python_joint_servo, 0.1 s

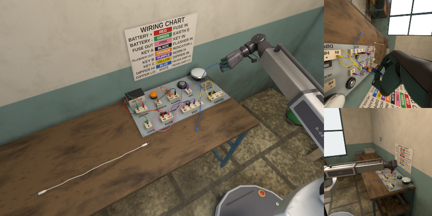R joints 13 96 254 58 -96 -148, 810 2 248, 61 42 -68, -57 82 -1, 0, tips 18 37 104, 20 57 103, 7 32 70, -8 29 64, -17 31 57. Torso joints 613. Base. Camera 187 615 841, 61 -23 -76, -38 -92 -3
arm.servo_j([0.232, 1.681, 0.254, 1.004, -1.680, -2.580])
arm.gripper.move(0.000)
arm.move_thumb(0.018, 0.037, 0.104)
arm.move_index(0.020, 0.057, 0.103)
arm.move_middle(0.007, 0.032, 0.070)
arm.move_ring(-0.008, 0.029, 0.064)
arm.move_little(-0.017, 0.031, 0.057)
torso.move(0.613)
base.move(0.000, 0.000, 0.000)

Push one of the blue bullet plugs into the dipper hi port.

arm.servo_j([0.231, 1.689, 0.254, 1.004, -1.683, -2.573])
arm.move_thumb(0.019, 0.043, 0.101)
arm.move_index(0.020, 0.052, 0.100)
arm.move_little(-0.016, 0.031, 0.057)
torso.move(0.589)
